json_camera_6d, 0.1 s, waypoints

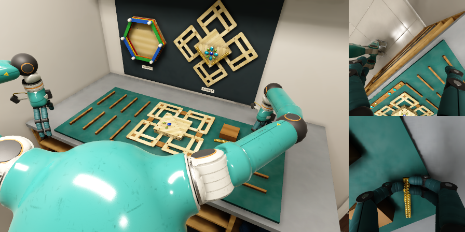R 417 78 1052, -2 78 62, 80 -35 48, 8, tips 0 -14 130, 12 11 131, -12 11 131. L -488 20 829, -2 79 61, -31 -59 75, 126, tips 0 88 138, 12 -86 139, -12 -87 139. Base. Camera 1507, 2 -80 -60
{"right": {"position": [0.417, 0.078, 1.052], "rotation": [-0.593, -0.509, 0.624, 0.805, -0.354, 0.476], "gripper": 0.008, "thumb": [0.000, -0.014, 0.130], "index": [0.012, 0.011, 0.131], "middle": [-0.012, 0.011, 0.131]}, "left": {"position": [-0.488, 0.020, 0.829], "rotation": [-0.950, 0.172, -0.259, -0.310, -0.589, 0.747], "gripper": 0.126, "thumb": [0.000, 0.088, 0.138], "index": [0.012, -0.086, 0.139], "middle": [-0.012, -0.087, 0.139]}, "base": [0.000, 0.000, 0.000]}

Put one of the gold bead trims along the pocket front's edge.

{"right": {"position": [0.417, 0.059, 1.037], "rotation": [-0.586, -0.512, 0.628, 0.810, -0.350, 0.471], "gripper": 0.000, "thumb": [0.000, -0.009, 0.128], "index": [0.012, 0.008, 0.130], "middle": [-0.012, 0.008, 0.130]}, "left": {"position": [-0.488, 0.019, 0.829], "rotation": [-0.950, 0.177, -0.256, -0.310, -0.586, 0.748], "gripper": 0.126, "thumb": [0.000, 0.088, 0.138], "index": [0.012, -0.086, 0.139], "middle": [-0.012, -0.087, 0.139]}, "base": [0.000, 0.000, 0.000]}
